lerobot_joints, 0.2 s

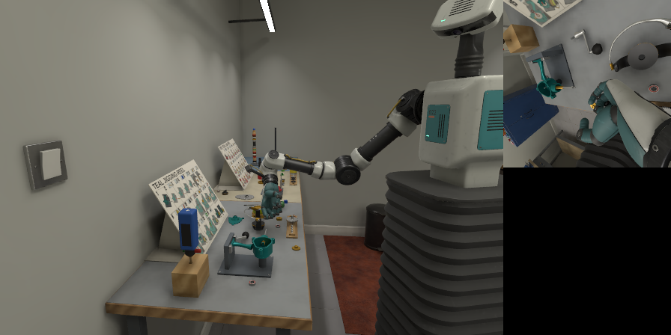R joints 31 24 72 72 -103 69, 504 -215 921, -25 96 -11, 39 0 -92, 18, tips 17 24 106, 17 70 107, 6 44 74, -10 40 66, -21 39 60. Torso joints 390. Base. Camera 709 772 1300, -11 -97 -21, -99 12 -2
{"j1.pos": 31.3, "j2.pos": 23.8, "j3.pos": 72.4, "j4.pos": 72.5, "j5.pos": -102.5, "j6.pos": 68.9, "grip.pos": 19, "thumb_x.pos": 17.0, "thumb_y.pos": 23.8, "thumb_z.pos": 106.4, "index_x.pos": 17.0, "index_y.pos": 69.5, "index_z.pos": 107.2, "middle_x.pos": 6.0, "middle_y.pos": 43.7, "middle_z.pos": 74.0, "ring_x.pos": -9.9, "ring_y.pos": 40.3, "ring_z.pos": 66.4, "little_x.pos": -21.2, "little_y.pos": 38.9, "little_z.pos": 59.8, "t1.pos": 389.7, "forward.pos": 0.0, "left.pos": 0.0, "turn_left.pos": 0.0}

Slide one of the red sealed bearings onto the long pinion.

{"j1.pos": 31.4, "j2.pos": 24.2, "j3.pos": 72.4, "j4.pos": 71.9, "j5.pos": -102.6, "j6.pos": 58.5, "grip.pos": 4, "thumb_x.pos": 17.4, "thumb_y.pos": 30.0, "thumb_z.pos": 104.2, "index_x.pos": 18.1, "index_y.pos": 62.5, "index_z.pos": 104.6, "middle_x.pos": 6.0, "middle_y.pos": 43.7, "middle_z.pos": 72.9, "ring_x.pos": -9.9, "ring_y.pos": 40.4, "ring_z.pos": 64.3, "little_x.pos": -21.0, "little_y.pos": 38.8, "little_z.pos": 57.7, "t1.pos": 389.7, "forward.pos": 0.0, "left.pos": 0.0, "turn_left.pos": 0.0}
